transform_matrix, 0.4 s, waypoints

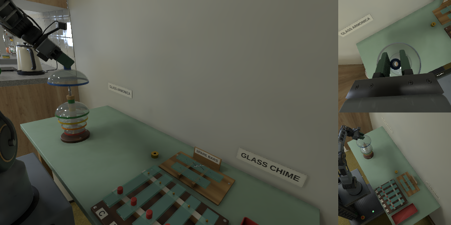R 372 327 341, 70 -24 -67, -32 -95 0, 26. Camera 84 -444 439, 73 58 -36, 64 -76 8
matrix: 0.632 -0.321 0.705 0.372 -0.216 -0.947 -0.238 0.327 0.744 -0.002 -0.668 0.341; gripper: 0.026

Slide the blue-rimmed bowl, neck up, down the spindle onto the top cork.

matrix: 0.631 -0.332 0.701 0.371 -0.225 -0.943 -0.244 0.328 0.743 -0.003 -0.670 0.282; gripper: 0.000
